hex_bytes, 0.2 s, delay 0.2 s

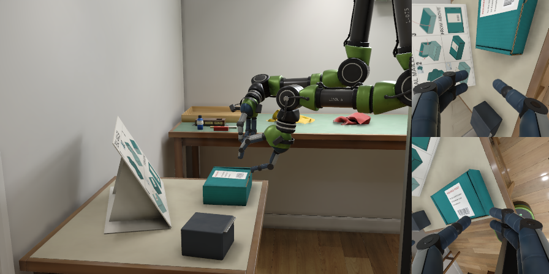R 129 419 1769, -21 91 -37, 46 42 78, 29, tips 0 -24 145, 12 23 147, -12 22 147. L 122 419 1472, -76 64 14, 63 77 -11, 40, tips 0 29 146, 12 -28 146, -12 -28 146. Base. Camera 583, -1 23 97, 100 2 0

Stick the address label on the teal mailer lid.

800800800800800800C3D800800800800800800800800800800800800800800800AF2800800800800800800800800800800800800
